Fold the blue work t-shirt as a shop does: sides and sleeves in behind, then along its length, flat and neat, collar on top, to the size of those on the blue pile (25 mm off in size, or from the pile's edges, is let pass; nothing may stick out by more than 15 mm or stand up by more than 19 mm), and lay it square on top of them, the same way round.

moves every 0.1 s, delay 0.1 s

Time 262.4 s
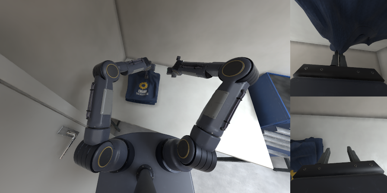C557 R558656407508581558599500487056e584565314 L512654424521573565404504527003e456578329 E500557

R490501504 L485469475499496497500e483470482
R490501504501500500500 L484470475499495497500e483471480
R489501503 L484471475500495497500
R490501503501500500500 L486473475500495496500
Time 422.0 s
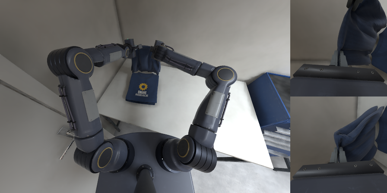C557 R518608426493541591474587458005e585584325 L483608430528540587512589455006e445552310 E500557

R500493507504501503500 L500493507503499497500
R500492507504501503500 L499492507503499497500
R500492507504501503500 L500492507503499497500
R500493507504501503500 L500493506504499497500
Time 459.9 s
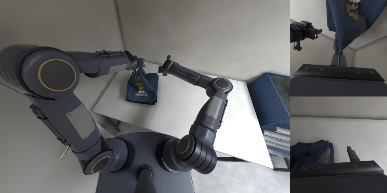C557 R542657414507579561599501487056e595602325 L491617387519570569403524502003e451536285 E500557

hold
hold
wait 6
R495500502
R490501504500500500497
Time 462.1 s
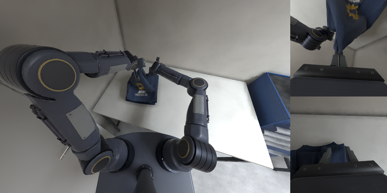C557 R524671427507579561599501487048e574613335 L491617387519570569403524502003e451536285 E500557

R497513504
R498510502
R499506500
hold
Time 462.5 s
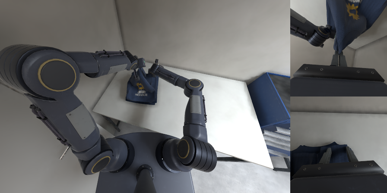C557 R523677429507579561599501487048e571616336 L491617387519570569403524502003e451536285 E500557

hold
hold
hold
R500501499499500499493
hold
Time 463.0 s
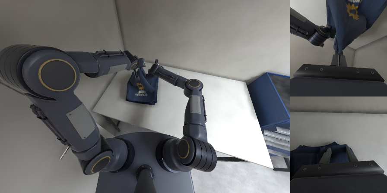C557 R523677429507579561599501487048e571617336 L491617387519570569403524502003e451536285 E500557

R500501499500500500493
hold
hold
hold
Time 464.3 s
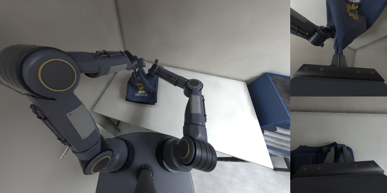C557 R523677429507579561599501488027e571616336 L491617387519570569403524502003e451536285 E500557

hold
hold
R501501499499500500500
R501501499499500500492
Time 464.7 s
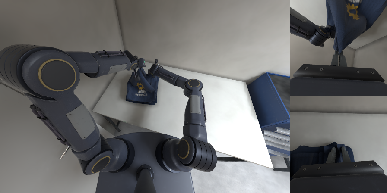C557 R523677429508578562599501487020e570616336 L491617387519570569403524502003e451536285 E500557

hold
hold
hold
R501501498500500500494
R501501498500500500494
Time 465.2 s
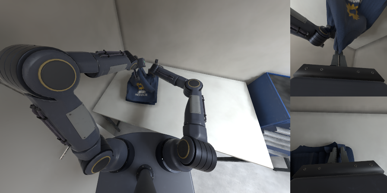C557 R523677429507579561599501487013e570616336 L491617387519570569403524502003e451536285 E500557

hold
hold
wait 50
R500498498 L499497499500499500500
R500495496500501501500e503501499 L499496499500499499500
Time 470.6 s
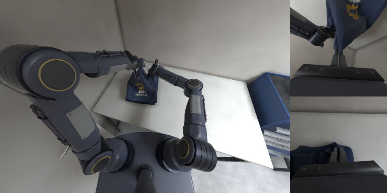C557 R523677429507579561599501487007e571616336 L491617387519570569403524502003e451536285 E500557

R501491495e505499499 L499494499500498499500
R501489495500502501500e505497499 L499494498500498498500e501499498
R501486494501502502500 L499492498500498498500
R501485494501502502500 L498492498500498498500
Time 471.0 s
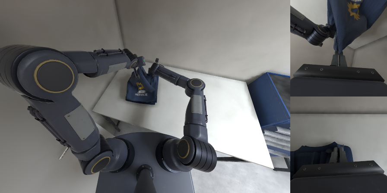C557 R523673428507579561599502485006e572615336 L491614387518570569404526499003e450536284 E500557

R502485493501502502500 L498492498500497499500
R502483493501503502500 L498491498500497498500
R504482492501503502500 L498490497500497498500
R505480491501502502500e511493496 L496489497500497498500
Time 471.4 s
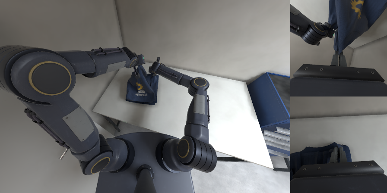C557 R524667425507578562598506482006e575612335 L490611386518570570404529495003e450535282 E500557

R505478490501503503500 L496488497500497498500
R506476490501503503500 L497487497500497497500
R507474489501503503500 L497486497500496497500
R508473489502503503500 L496486497501496497500
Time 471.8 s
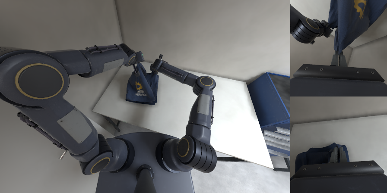C557 R526658422506577563597510478006e580607333 L489607386517569570406532491003e448534279 E500557

R508472488502504503500e514488492 L496485497501496497500
R509470487502504504500e514488492 L495484496500496497500
R510469486502505505500e514487491 L495483496500494496500
R511467486502506506500e515485489 L494482496500493494500
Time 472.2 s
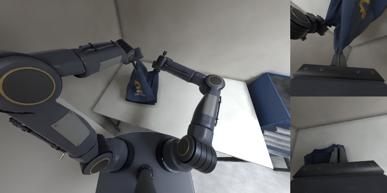C557 R530647417506576565595516474006e587601329 L487601385515568572408536485003e446533276 E500557

R513465485502507508500e517484487 L494481496500492493500
R516462484503508509500e519484485 L493480495500490492500
R519460482504509509500e521484482 L493479494500490491500
R521459481504509510500e521483480 L493478494501490491500
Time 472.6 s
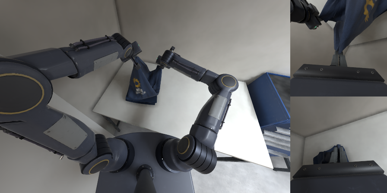C557 R536632411504574568589527465006e594594324 L484593383513567573415545474003e444532272 E500557

R522457481503509510500e521483478 L492477494501489491500
R523457481503509510500e519483477 L492478493500489491500
R525457480503509510500e519483475 L491477493500489490500
R526457480504509510500e519484474 L491477492500490490500
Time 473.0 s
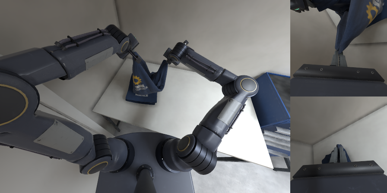C557 R546614403503571571579542455006e603587315 L481584381511565576426556462003e442532268 E500557

R526458480504509510500e517486474 L491477492501490491500
R526459480503509510500e515487474 L492478492501490491500
R525461480503509510500e514489475 L492479493500490491500
R525462481503509510500e513490476 L492479493500491491500
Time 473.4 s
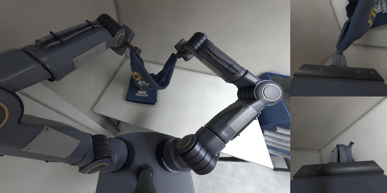C557 R557597395502567574566555448006e611581303 L478575379508563578441566453003e438532263 E500557

R525464481502509511500e512493477 L493480492501491491500
R525465481502508511500e510494478 L493481492501491492500
R524466482503508510500e509494478 L493481492501492492500
R525467483503508510500e508495480 L492482492501492492500
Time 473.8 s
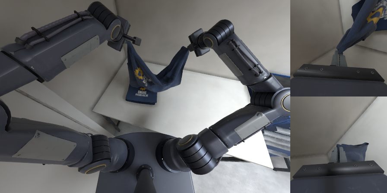C557 R567583388500565576550566443006e616577293 L475567376506561579456572447003e435532261 E500557

R524468483502508510500e507496481 L492482492501492492500
R524470483502507510500e506496483 L493483492501493492500
R523471483502507509500e505496484 L494484492501493493500
R523472484502507508500e504497486 L494485493501493493500
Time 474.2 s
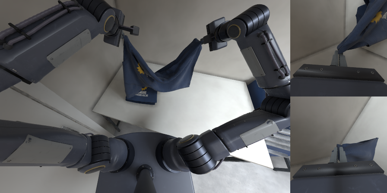C557 R578570381500562578533574441006e619576285 L472560373504559580471578444003e432532258 E500557

R522474485502506508500 L494485493501494493500
R521475486502506508500 L493486493501494493500
R519477486502506507500 L495487493500494494500
R519478486502506507500 L495488493500494495500
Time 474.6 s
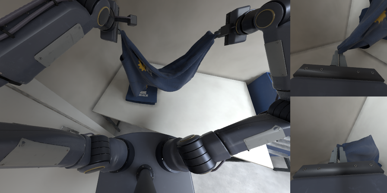C557 R587559375499560580519578441006e621574279 L470554371503558581484580443003e429533257 E500557

R518480488501505506500 L495489494501495495500
R516482489501504506500 L496490494501496495500
R514483489501504505500 L496490494500496495500
R513485490502504505500e501500496 L496491494500496496500
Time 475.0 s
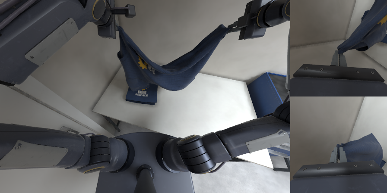C557 R595552371499559581507581441006e621572275 L469550369501558582493582442003e427533256 E500557

R512487491501504504500e501500498 L497492495501497497500
R510490493501503504490e500499498 L497494496501497497500
R505493495
L498498498
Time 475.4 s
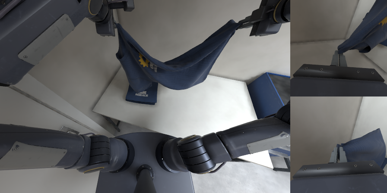C557 R600547368500558582500582442006e621572274 L468547368500557582500582443003e426533256 E500557

R499498499
hold
hold
hold
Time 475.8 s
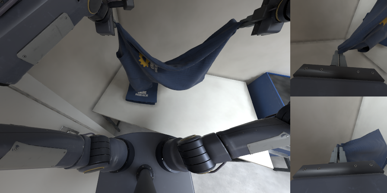C557 R600547368500558582500582442005e621572273 L468547367500557582500582443003e426534256 E500557

hold
hold
L498500499
hold
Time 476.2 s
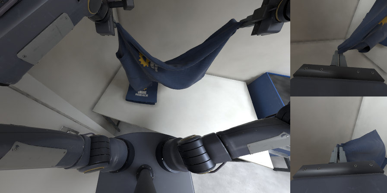C557 R600547368500558582500582442005e621572273 L468547367500557582500582443003e426534256 E500557

hold
hold
hold
hold
